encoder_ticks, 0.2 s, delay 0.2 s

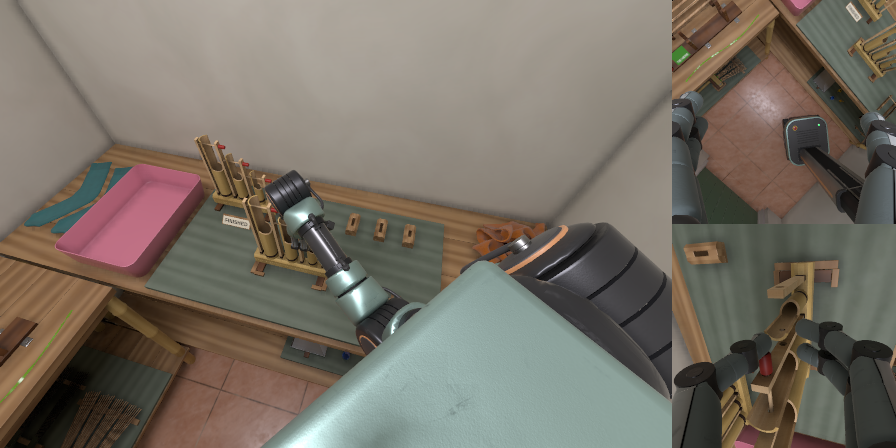R joints 15 -3 97 -16 -101 -132, 529 -273 234, 17 -22 -96, -58 76 -28, 20, tips 0 -19 146, 12 18 147, -12 18 147. L joints 35 113 113 -54 87 -74, 387 399 720, 39 -19 -90, -16 -98 14, 126, tips 0 75 145, 12 -74 147, -12 -74 147. Torso joints 902. Base. Head -38 52. Camera 113 -45 877, 49 -38 -78, -61 -79 0
2220,2017,3149,1869,896,551,20,0,-19,146,12,18,147,-12,18,147,2442,3337,3339,1432,3041,1205,126,0,75,145,12,-74,147,-12,-74,147,902,0,0,2048,1618,2635

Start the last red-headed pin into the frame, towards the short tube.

2223,2014,3145,1866,897,551,20,0,-19,146,12,18,147,-12,18,147,2441,3338,3338,1432,3041,1205,126,0,75,145,12,-74,147,-12,-74,147,902,0,0,2048,1618,2635
